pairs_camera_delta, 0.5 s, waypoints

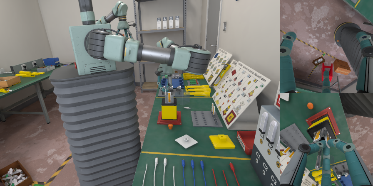R 150 -22 962, 8 93 35, -40 -29 87, 2, tips 0 -7 146, 10 6 147, -7 4 146. L -118 -411 1340, 8 93 37, 75 18 -63, 142, tips 0 82 147, 71 -41 147, -71 -41 147. Base. Camera 532, -8 -93 -37

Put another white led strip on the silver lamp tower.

R: position x=+0 y=+5 z=+2 rotation rx=+0.1 ry=+0.0 rz=-0.1 grip=-2 thumb thumb_x=+0 thumb_y=+0 thumb_z=+0 index index_x=-1 index_y=-1 index_z=-1 middle middle_x=+1 middle_y=+0 middle_z=-1 | L: position x=+0 y=+0 z=+0 rotation rx=+0.1 ry=+0.0 rz=+0.0 | base forward=+0 left=+0 turn_left=+0.0
